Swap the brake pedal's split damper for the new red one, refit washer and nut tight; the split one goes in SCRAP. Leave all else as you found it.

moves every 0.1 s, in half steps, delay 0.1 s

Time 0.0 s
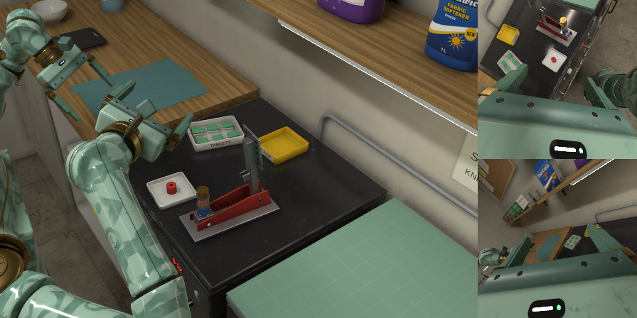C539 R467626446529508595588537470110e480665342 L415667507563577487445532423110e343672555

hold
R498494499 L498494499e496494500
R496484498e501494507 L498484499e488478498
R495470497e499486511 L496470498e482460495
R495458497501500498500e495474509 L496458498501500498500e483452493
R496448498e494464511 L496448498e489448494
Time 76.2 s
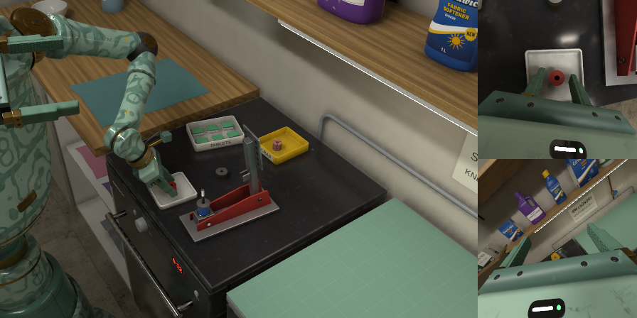C539 R443592409591508540535537414110e373637337 L458739510550586513527500404048e433664569

L499498502500502500460
L500500500500500500464
L500500500
hold
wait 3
L500482500
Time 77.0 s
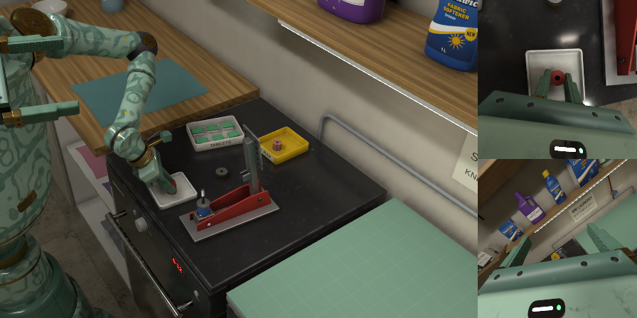C539 R443592409591508540535537414110e373637337 L458739510550586513526500403026e433664569

L500462500500502500500
L501440498500506500500
L503422495500508500500
L510418481500510500500e515462501
L522422464502512501500
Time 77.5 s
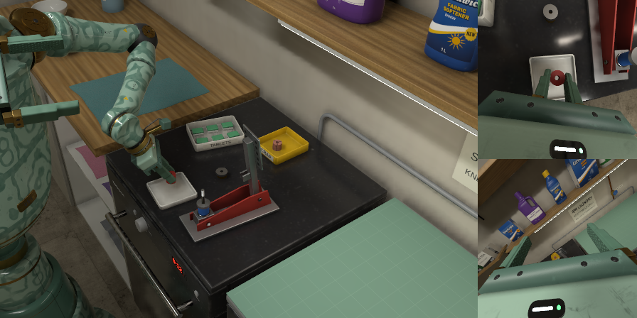C539 R443592409591508540535537414110e373637337 L458726509550586511522499402026e433658573

L533428447502512501500
L537440436500512500500
L541454427500512500500
L543466423501512498500
L541480427499512497500
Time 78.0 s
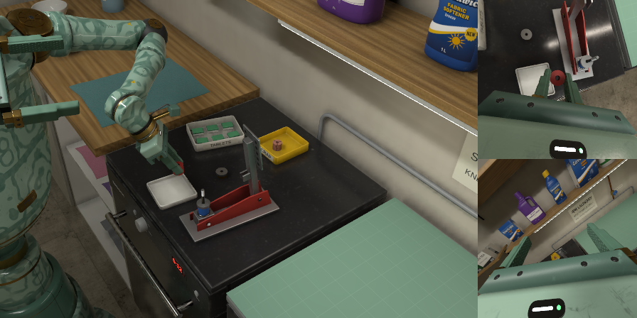C539 R443592409591508540535537414110e373637337 L466709495551586505511500401026e442653563

L538492434498510499500
L525498452498508499500
L515500472
L507500488
hold
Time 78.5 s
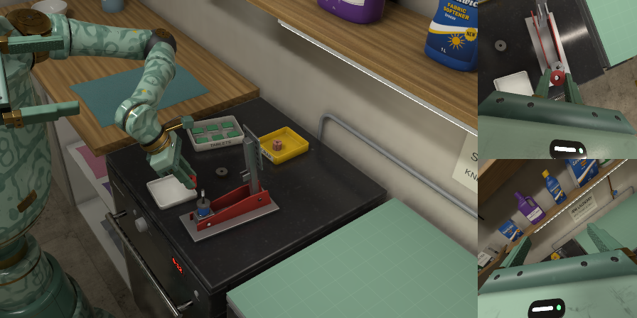C539 R443592409591508540535537414110e373637337 L475706479552586501503500400026e449654551

hold
hold
hold
L515500501
L530502500
L530502500
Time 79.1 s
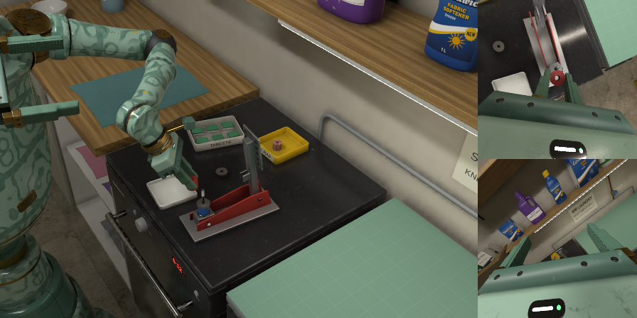C539 R443592409591508540535537414110e373637337 L477706479552586501503500400026e449654551

L522502501
L512504499500500500500
L503508499
L500512500
L499512502
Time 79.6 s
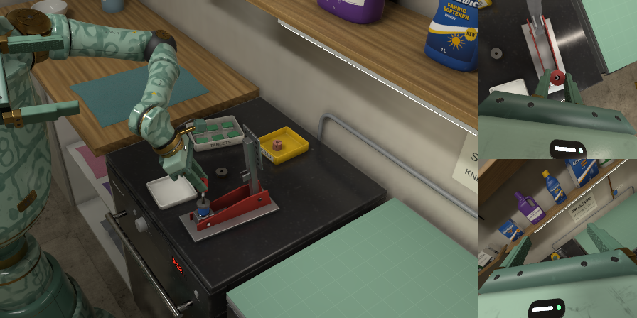C539 R443592409591508540535537414110e373637337 L482708479552586501503500400026e449654550

L497508501
hold
hold
L500498500
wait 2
L500514500
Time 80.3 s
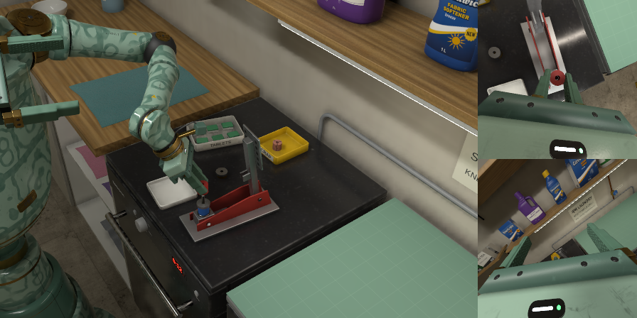C539 R443592409591508540535537414110e373637337 L482710479552586501503500400026e449655550

L498530499
L497540501
L497540501
L499530502
L499518502
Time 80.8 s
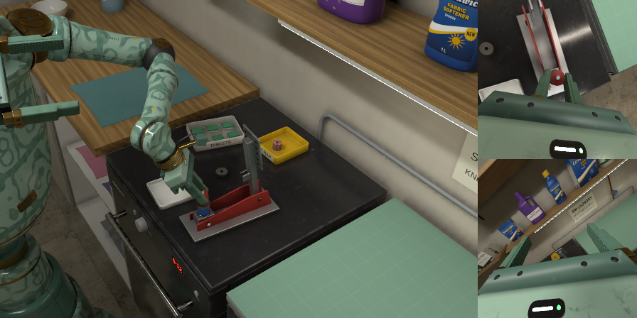C539 R443592409591508540535537414110e373637337 L482718479552586501503500400026e448659549

L498508499
hold
hold
L500506500499500502522
hold
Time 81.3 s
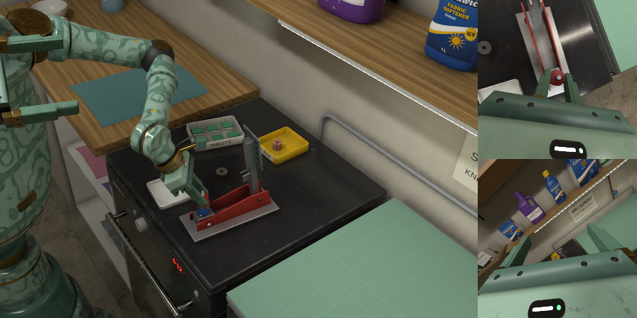C539 R443592409591508540535537414110e373637337 L482719479552585501503500400029e447660549

L500500500
hold
hold
hold
L500480500
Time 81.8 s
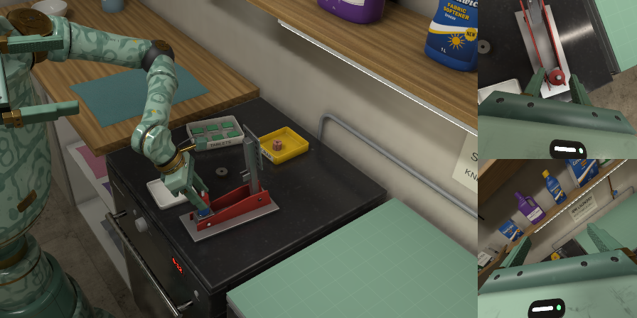C539 R443592409591508540535537414110e373637337 L482720479551586501503499400048e447660549

L500458500
L500442500
L500438504501498498500
L503448515501494498500
L506468531501490498500
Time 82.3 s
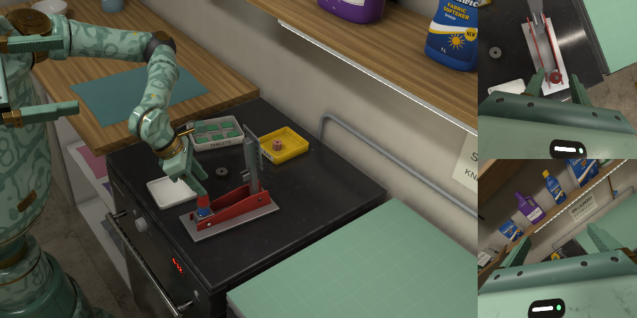C539 R443592409591508540535537414110e373637337 L482707480552585501504499400048e448655551

L512486558501486498500
L517498582501482498500
L521512597501480498500
L521524602502480496500
L518534598502480496500
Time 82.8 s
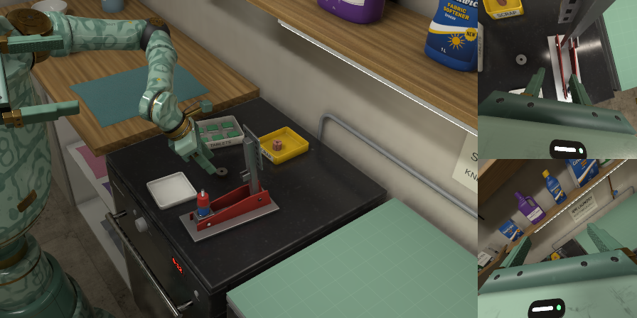C539 R443592409591508541535537414110e373637337 L486707499553584510519500402048e443651562

L517542595502480496500
L516550593500480496500
L516558585500480496500
L511566565502480496500
L507570542502482496500
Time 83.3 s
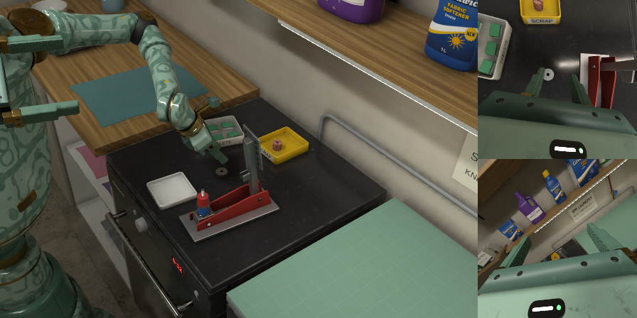C539 R443592409591508541535537414110e373637337 L491720524553582521538500407048e434652575

L501554519502488496500
L500534504501494498500
L497516501
hold
L498500499500500500500
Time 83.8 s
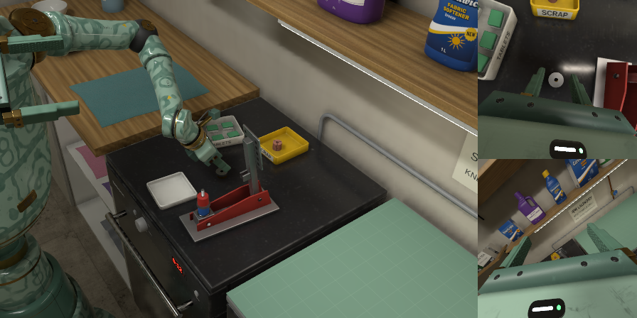C539 R443592409591508540535537414110e373637337 L492731528552581526545500411048e433657573

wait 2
L499516497
L497530496e507510488
L498532499e507508488
L500524500
L500512500
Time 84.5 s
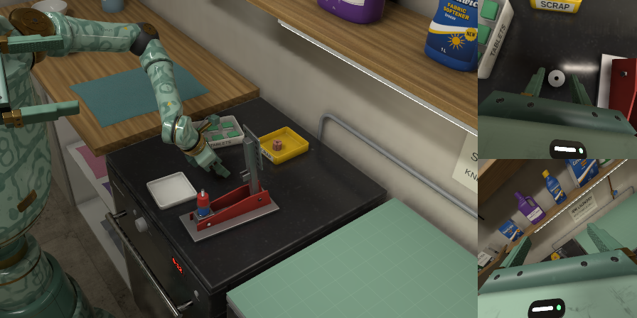C539 R443592409591508540535537414110e373637337 L492736528552581526545500411048e434658571

hold
L497500501
L497500501500500500460
L500500500500500500460
L500498500500500500460
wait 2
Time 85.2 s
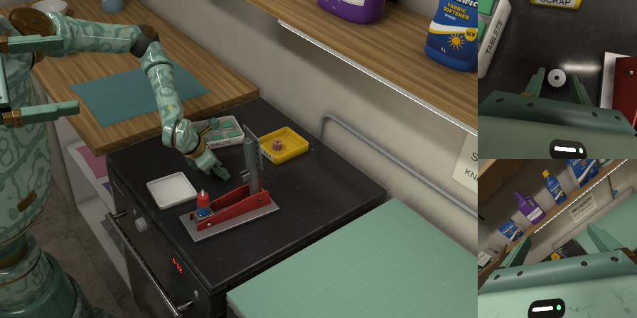C539 R443592409591508540535537414110e373637337 L492738528552581526545500411048e435659570

hold
L500500500500500500490
L500500500500500500490
L498500499500500500490
hold
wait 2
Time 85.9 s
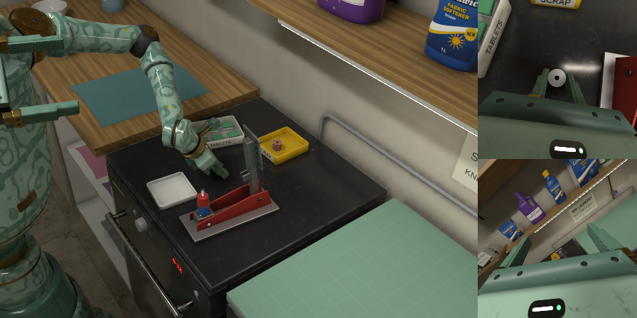C539 R443592409591508540535537414110e373637337 L492738528552581526545500411033e435659570

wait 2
L500482500
L500460500500502500500
L501440498500508500500
L499430493500514500500
L492428473500518500500
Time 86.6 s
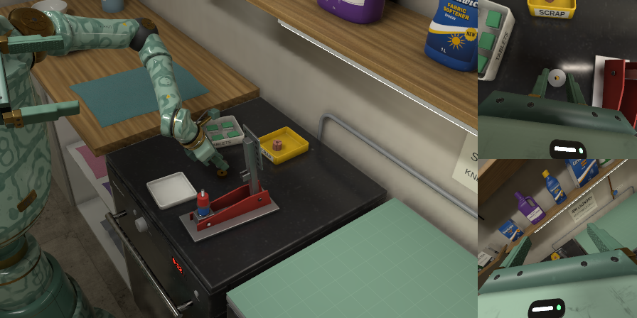C539 R443592409591508540535537414110e373637337 L492728527553581524541500409033e434656573

L484432449500518500500
L479442430500518500500
L474452418500520500500
L471458410500520500500
L469464409500518500500
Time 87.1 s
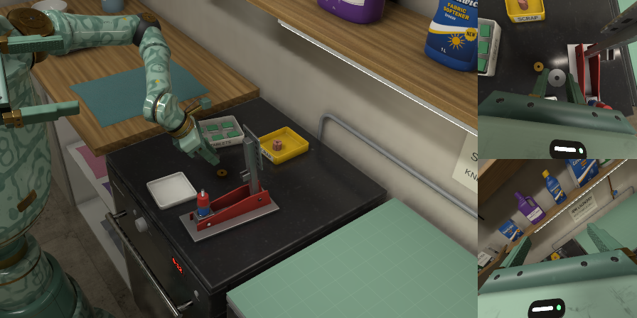C539 R443592409591508540535537414110e373637337 L486712510557581514524500403033e436652572

L469472406500518500500e539506444
L469482406500518500500
L469492413500518500500
L473498424500516500500
L480500444498512499500
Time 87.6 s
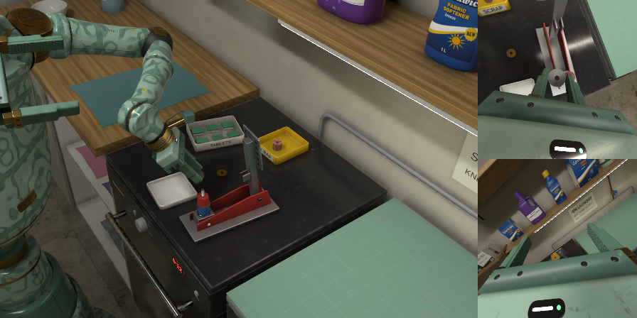C539 R443592409591508540535537414110e373637337 L477707485558581504507500400033e446655557

L486500467498506499500
L492500485499504502500
hold
L500500500
hold
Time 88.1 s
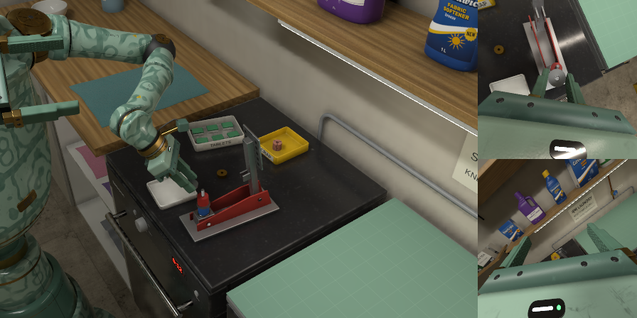C539 R443592409591508540535537414110e373637337 L475707479558582501502500400033e448657550

hold
hold
L515500501
L531502501
L531502501
L524502502
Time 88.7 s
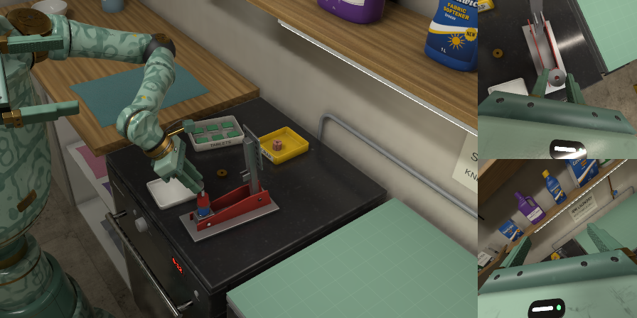C539 R443592409591508540535537414110e373637337 L480708479558582501502500400033e448656550

L512508502
L502514501
L498516499
L500514500
hold
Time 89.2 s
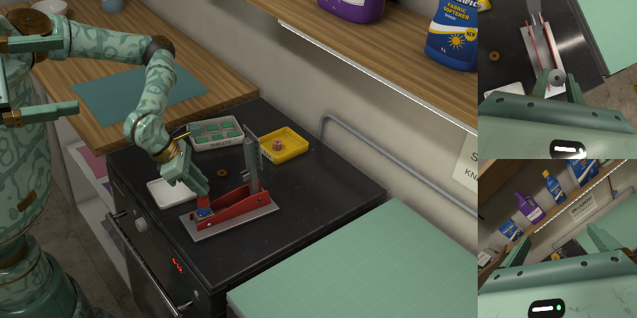C539 R443592409591508540535537414110e373637337 L482711479558582501502500400033e448658550

hold
L497500501
hold
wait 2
L500510500
L500522500
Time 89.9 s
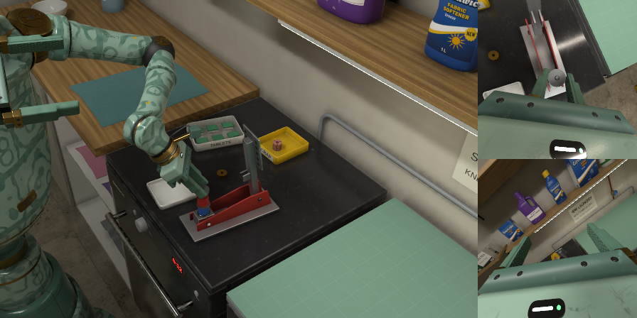C539 R443592409591508540535537414110e373637337 L482712479558582501502500400033e447658550

L497522501
L498514499
hold
L499502502500500500500
hold
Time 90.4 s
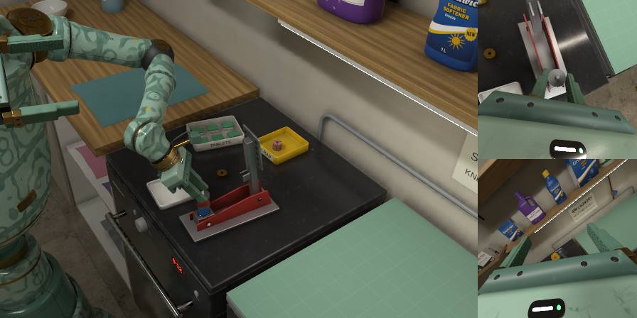C539 R443592409591508540535537414110e373637337 L482716479558581501502500400033e447660550

hold
L500502500500500500515
hold
hold
L499500502
hold
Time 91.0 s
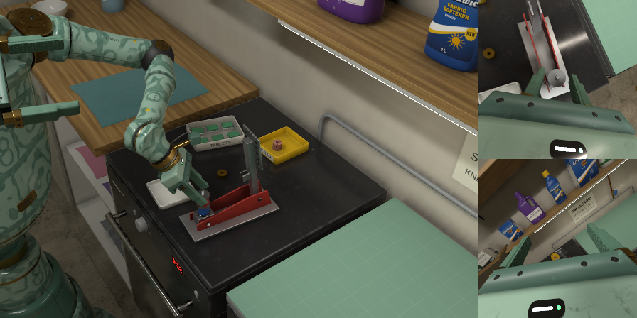C539 R443592409591508540535537414110e373637337 L482716479558581501502500400048e447660550

hold
hold
L498480499
L500460500
L500460500500498500500
L499468502501496503500
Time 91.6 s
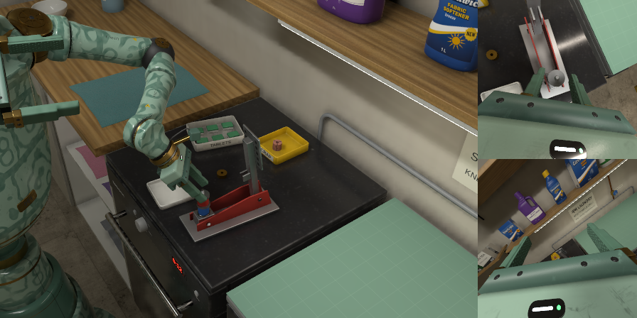C539 R443592409591508540535537414110e373637337 L482712479558581501502500400048e447659550

L496474503500490504500
L493474510499482506500
L477482531499474511500
L463490553498470512500
L456496565498468512500
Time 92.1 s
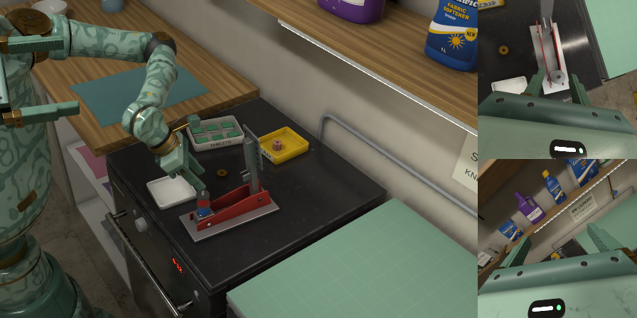C539 R443592409591508540535538414110e373637337 L479705482553584508515499401048e449655550

L452500572497464514500
L459506569497464514500
L467508566495464513500
L478512563495466513500
L486516560495466513500
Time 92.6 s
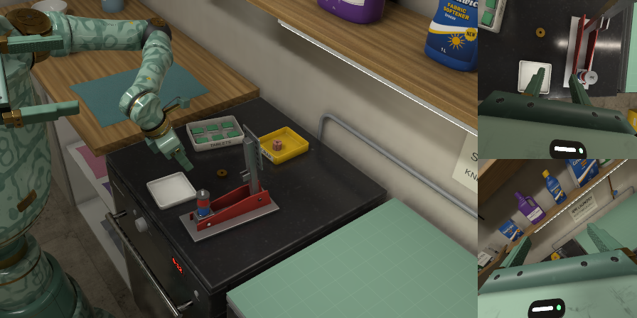C539 R443592409591508541535537414110e373637337 L468706500538590518545499411048e444650562

L496518554493466512500
L508520549492466511500
L518524546492466511500
L528524542490466510500
L536526539491466509500
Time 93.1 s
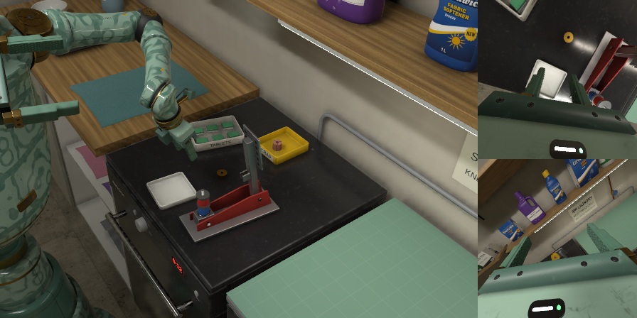C539 R443592409591508540535537414110e373637337 L469711515521595521571500430048e438648572

L542526536489466508500
L546526529487466507500
L547530527488466505500
L545532522488468505500
L542534518488468505500
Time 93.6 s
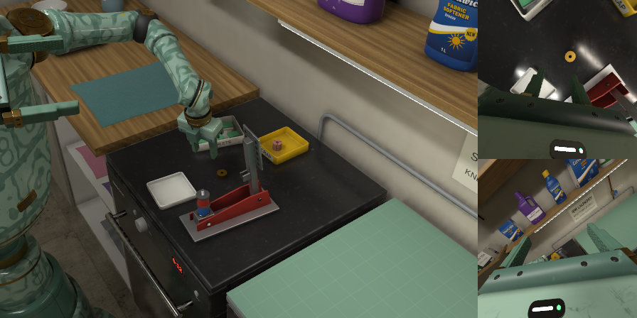C539 R443592409591508540535537414110e373637337 L481719524507599515590500457048e436650573

L535536514487466502500
L528538511488466501500
L517542507488468501500
L508540502488472501500
L501530498491480500500
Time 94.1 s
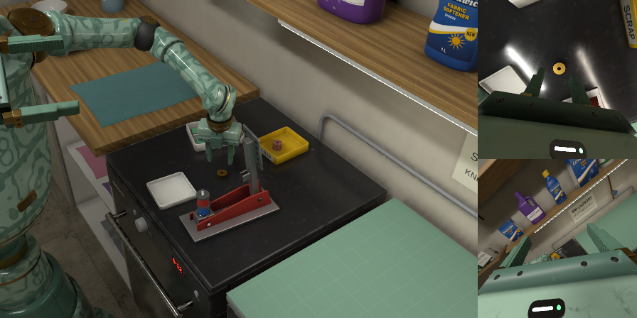C539 R443592409591508540535537414110e373637337 L490729527500600504599501487048e437654570

L499518497494488499500
L498508499
hold
hold
hold
hold
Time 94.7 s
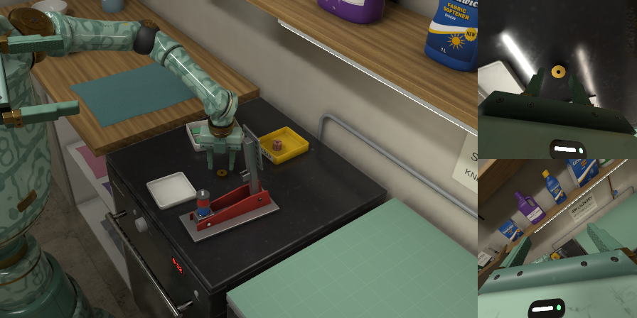C539 R443592409591508540535537414110e373637337 L490734527500600499600500498048e436656570

L501516498
L504532497
L501532498
L499524497
L500512500
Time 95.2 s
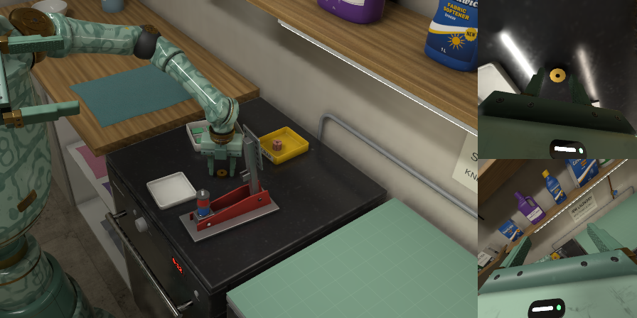C539 R443592409591508540535537414110e373637337 L491740527500600499600500498048e437658568

hold
hold
L497500501500502500460
L497500501500502500460
L500500500500500500470
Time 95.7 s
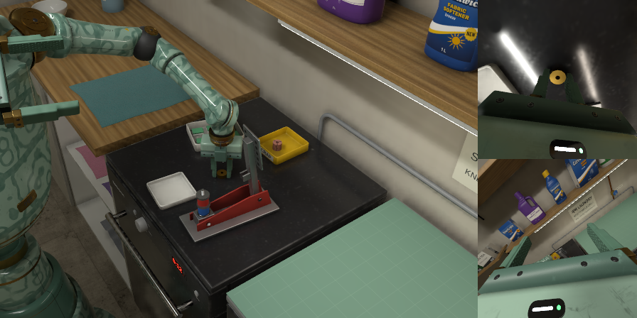C539 R443592409591508540535537414110e373637337 L491741527500600500600500497029e437659567

hold
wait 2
L500486500
L500472500500498500500e502480508
L500464500500492500500
L497458501500484500500
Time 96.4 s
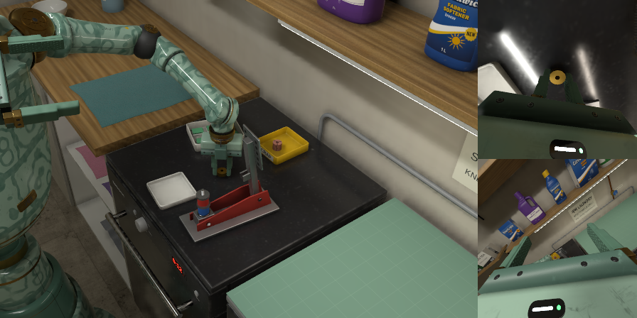C539 R443592409591508540535537414110e373637337 L491738527500600499600500498028e437657568

L495446497500478500500
L493436492500472500500
L478436477500466500500
L463442462502466501500
L455448449502466501500
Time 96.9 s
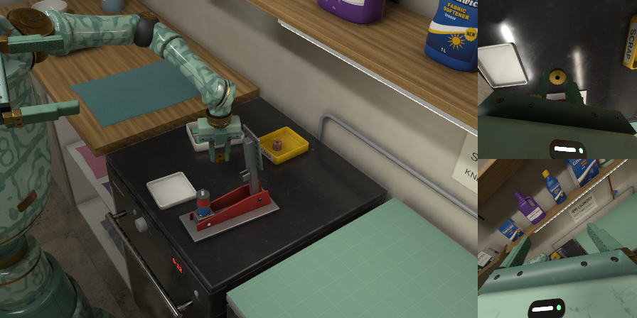C539 R443592409591508540535537414110e373637337 L488724524500600499598500521028e436651572

L452456441500464500500
L457460432500464500500
L463462426500464500500
L478468422500464500500
L491472418500464500500
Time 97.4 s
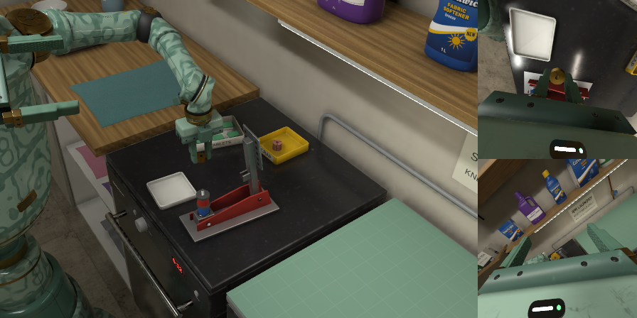C539 R443592409591508540535537414110e373637337 L477711508501600500586500552028e440647569

L509480414500466500500
L524488413498466499500
L533496418498468499500
L537498427499472497500
L529500445499480497500
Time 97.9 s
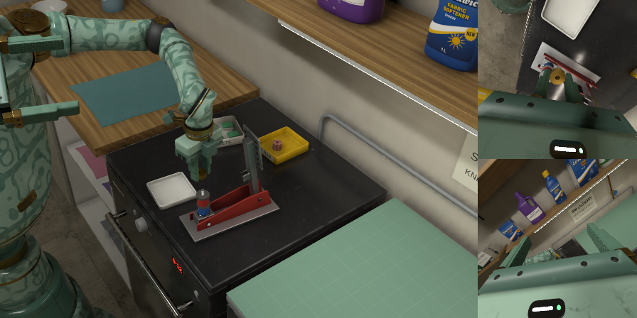C539 R443592409591508540535537414110e373637337 L480707485499600500565501576028e451647551

L519500469499488497500
L509500487498494499500
hold
L499500502500500500500
L499500502
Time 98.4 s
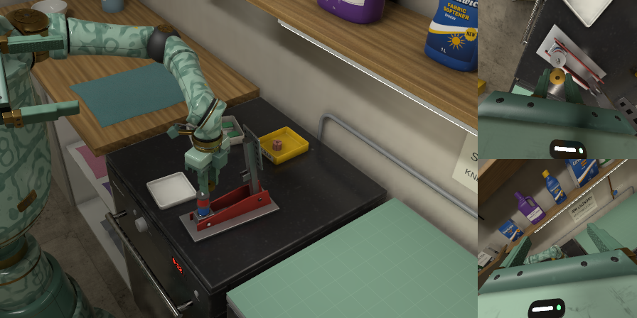C539 R443592409591508540535537414110e373637337 L485707477500600499556501583028e454647542

hold
hold
L488500505
L479500509
L479502509
L485502508
